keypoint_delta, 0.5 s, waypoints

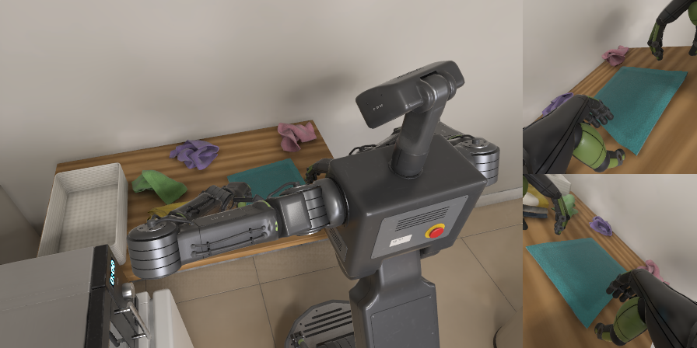R 150 897 831, -19 98 1, -67 -13 73, 53, tips 15 13 124, 21 80 126, 4 81 125, -13 80 122, -27 83 109. L -79 898 756, 16 98 11, -13 13 -98, 52, tips 15 -13 124, 21 -81 125, 4 -80 126, -12 -81 122, -28 -83 109. Base. Camera 1863, -2 71 71, 100 3 0

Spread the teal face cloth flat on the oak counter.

R460490560492499505511500508t500500500i500500500m500500500r500500500l500500500 L497487572505500508487501500t500501500i500500501m500500500r499500500l500500500 B500500500
